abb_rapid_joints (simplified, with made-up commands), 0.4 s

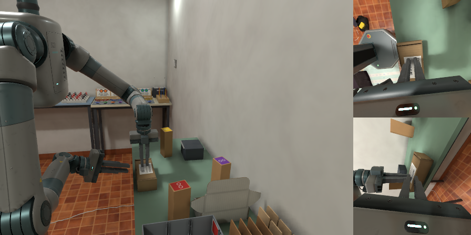R joints 8 31 -92 120 -63 -74 -3, 356 -10 92, 90 28 -34, -32 -11 -94, 13. L joints 51 22 -86 110 51 -92 -1, 444 57 71, 1 0 -100, 100 5 1, 13. Torso joints 885. Base. Camera 381 -886 619, 21 93 -31, 98 -21 3
T_ROB_R: MoveAbsJ [8.3,31.2,-92.2,119.7,-63.3,-74.1,-3.1], v10, fine, tool0;
T_ROB_R: g_MoveTo 13.0;
T_ROB_L: MoveAbsJ [50.5,22.5,-86.2,110.4,51.1,-92.3,-1.2], v10, fine, tool0;
T_ROB_L: g_MoveTo 12.7;
Set_torso [885.0];
Set_base [0.0,0.0,0.0];

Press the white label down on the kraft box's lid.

T_ROB_L: MoveAbsJ [50.9,22.2,-86.0,110.6,51.6,-92.9,-1.0], v10, fine, tool0;
T_ROB_L: g_MoveTo 13.0;
